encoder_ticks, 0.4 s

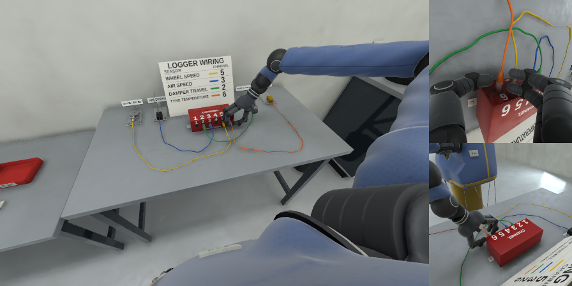R joints 113 70 -121 113 -53 25 49, 674 -352 896, 5 54 -84, 1 84 54, 26, tips 0 -25 158, 15 23 160, -15 23 160. Torso joints 621. Camera 128 -38 1434, 62 -25 -74, -38 -93 0
3329,2846,671,3330,1445,2330,2601,26,0,-25,158,15,23,160,-15,23,160,621

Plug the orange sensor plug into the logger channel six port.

3383,2862,674,3326,1392,2365,2606,26,0,-25,158,15,24,160,-15,24,160,621
